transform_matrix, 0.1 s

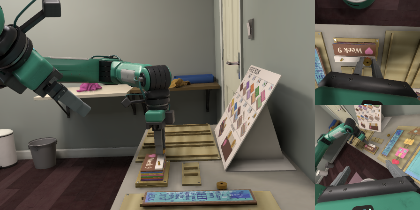R 557 -89 282, 14 78 -60, 78 -47 -42, 110. L 637 252 60, 1 0 -100, -2 100 0, 25. Camera 870 -590 354, -26 95 -18, 96 26 -6
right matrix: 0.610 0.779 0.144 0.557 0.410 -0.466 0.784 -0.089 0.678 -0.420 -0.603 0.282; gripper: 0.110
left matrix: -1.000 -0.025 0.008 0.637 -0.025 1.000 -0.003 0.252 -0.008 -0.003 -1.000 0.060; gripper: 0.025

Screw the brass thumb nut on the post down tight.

right matrix: 0.611 0.779 0.144 0.557 0.409 -0.466 0.785 -0.089 0.678 -0.420 -0.603 0.282
left matrix: -0.882 0.472 0.006 0.637 0.472 0.882 0.003 0.252 -0.004 0.005 -1.000 0.058; gripper: 0.019
